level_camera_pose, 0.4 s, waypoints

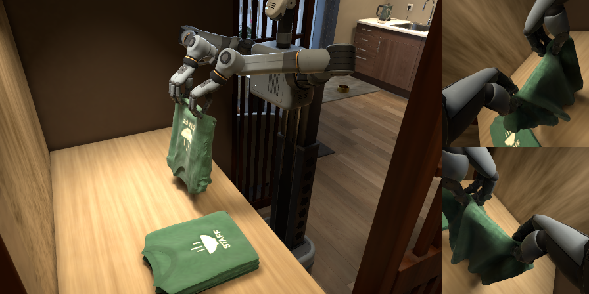R -155 520 1272, 0 100 -1, -73 0 -69, 2, tips 15 41 122, 25 59 124, 6 60 125, -13 53 121. L -74 518 1146, 0 100 0, 98 0 17, 2, tips 20 -42 122, 25 -61 125, 6 -59 124, -13 -54 121. Base. Camera 935, 0 50 86, 100 1 0
R461630568500600499427500431002t500500500i500500500m500500500r500500500 L481629536500600500598500517002t500500500i500500500m500500500r500500500 B500500500

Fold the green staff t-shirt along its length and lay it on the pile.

R461630568500600500427500432000t505526487i498482492m500488495 L481630536500600500598500517000t501475487i498520492m500509496 B423500498
